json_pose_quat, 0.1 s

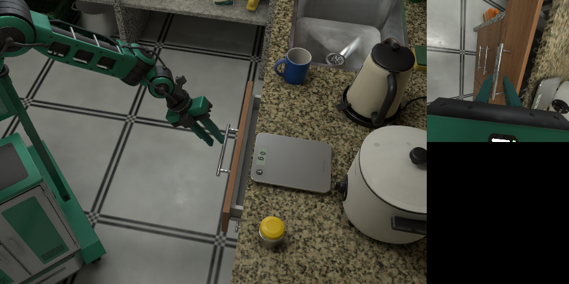R 516 690 72, 41 40 -82, 58 58 57, 30. Camera 1153 221 1161, -47 34 -81, 56 83 2
{"arm": {"position": [0.516, 0.690, 0.072], "rotation": [0.116, 0.363, 0.882, 0.276], "gripper": 0.030}}

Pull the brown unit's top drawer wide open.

{"arm": {"position": [0.527, 0.703, 0.044], "rotation": [0.114, 0.361, 0.882, 0.280]}}
